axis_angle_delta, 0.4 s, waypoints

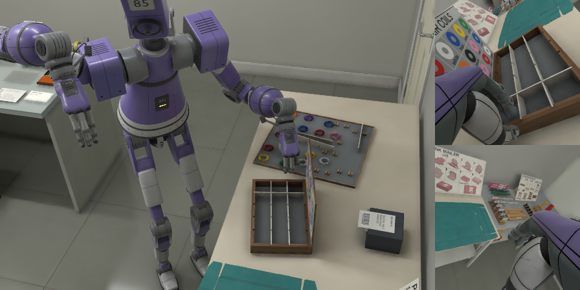R 431 -321 572, 0 0 -100, 100 0 0, 96, tips 15 -12 123, 21 106 124, 4 106 125, -13 107 122. L 368 340 86, 9 -1 -100, -95 31 -9, 12, tips 15 -33 124, 24 -61 125, 6 -61 125, -10 -40 65. Base. Camera 1574 -434 1397, -71 30 -64, 43 90 -6

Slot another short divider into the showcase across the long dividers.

right position: 0.0 0.0 0.0
left position: -7.6 14.8 -0.1; rotation: -0.01 0.03 1.00 26.3; gripper: 1.3; thumb: 0.0 0.0 0.0; index: 0.1 -0.1 0.0; middle: 0.0 0.0 0.0; ring: 0.0 0.0 0.0
base: 0.0 0.0 0.0
